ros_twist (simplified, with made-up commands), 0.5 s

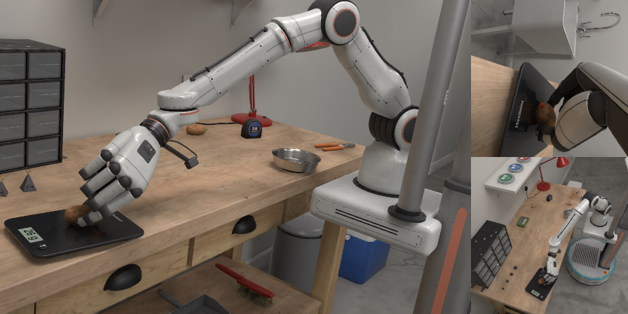R 361 763 42, 48 53 -70, -74 67 0, 19, tips 21 37 176, 21 94 178, 9 61 105, -14 57 94, -30 55 85. Camera -405 1377 473, 55 -78 -28, -79 -60 12

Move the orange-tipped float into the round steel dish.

twist: {linear: {x: 0.000, y: -0.027, z: 0.080}, angular: {x: 0.00, y: 0.00, z: -0.02}}
gripper: {position: 0.003}
thumb: {thumb_x: 0.001, thumb_y: 0.015, thumb_z: -0.004}
index: {index_x: 0.002, index_y: -0.013, index_z: -0.003}
middle: {middle_x: 0.000, middle_y: 0.000, middle_z: -0.011}
ring: {ring_x: 0.000, ring_y: 0.000, ring_z: -0.008}
little: {little_x: 0.001, little_y: 0.002, little_z: -0.009}
